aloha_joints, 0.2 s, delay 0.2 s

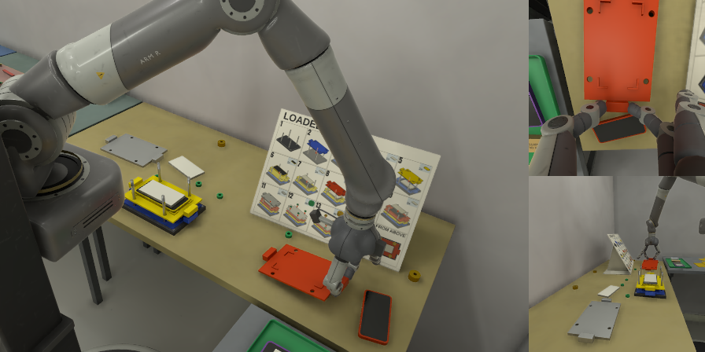R joints 57 52 -5 95 -3 38 -64, 338 -504 65, 0 0 -100, 98 -21 0, 33, tips 0 -29 175, 30 106 172, 0 28 178, -30 108 171. Torso joints 856. Base. Camera -333 -577 794, 75 31 -58, 43 -90 7
[0.993, 0.906, -0.094, 1.663, -0.047, 0.671, -1.117, 0.22, 0.000, -0.029, 0.175, 0.030, 0.106, 0.172, 0.000, 0.028, 0.178, -0.030, 0.108, 0.171, 0.856, 0.000, 0.000, 0.000]

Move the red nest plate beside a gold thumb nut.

[1.008, 0.956, -0.094, 1.624, -0.027, 0.651, -1.132, 0.12, 0.000, -0.010, 0.169, 0.030, 0.108, 0.170, 0.000, -0.001, 0.167, -0.030, 0.108, 0.170, 0.856, 0.000, 0.000, 0.000]
